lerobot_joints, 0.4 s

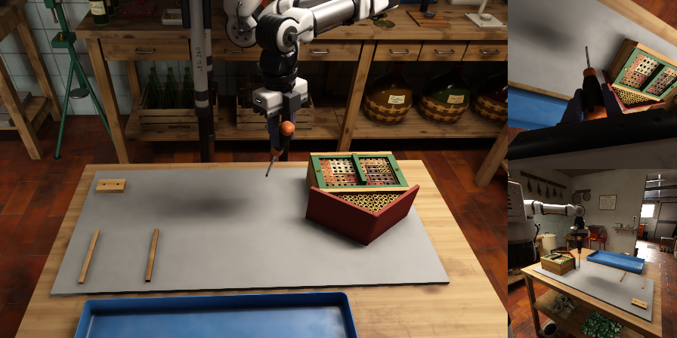R joints -70 111 79 121 76 89 93, 662 63 240, 13 10 -99, -58 82 1, 33. Torso joints 641. Base. Camera 1328 -45 754, -74 5 -67, 5 100 2
{"j1.pos": -70.4, "j2.pos": 110.8, "j3.pos": 78.8, "j4.pos": 120.5, "j5.pos": 76.2, "j6.pos": 88.6, "j7.pos": 92.5, "grip.pos": 30, "t1.pos": 641.1, "forward.pos": 0.0, "left.pos": 0.0, "turn_left.pos": 0.0}

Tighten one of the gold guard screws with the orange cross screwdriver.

{"j1.pos": -53.6, "j2.pos": 105.7, "j3.pos": 91.9, "j4.pos": 108.3, "j5.pos": 55.0, "j6.pos": 77.5, "j7.pos": 75.0, "grip.pos": 0, "t1.pos": 640.8, "forward.pos": 0.0, "left.pos": 0.0, "turn_left.pos": 0.0}
